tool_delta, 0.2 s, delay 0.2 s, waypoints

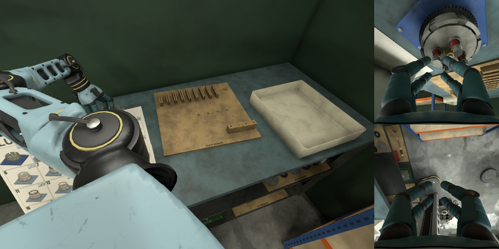R 462 366 -100, 0 100 0, 25 0 -97, 15, tips 19 -16 131, 19 15 131, -19 16 131, -19 -16 131. L -331 519 512, 37 92 -11, 28 0 96, 21, tips 19 18 131, 19 -19 131, -19 -18 131, -19 16 131. Base. Head 58 49. Camera 639, 0 75 66, 100 0 0

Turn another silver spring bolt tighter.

R500500500t500500500i500500500r500500500 L505511497460500406489t500494500i500507500m500507500r500495500 B500500500 E499500
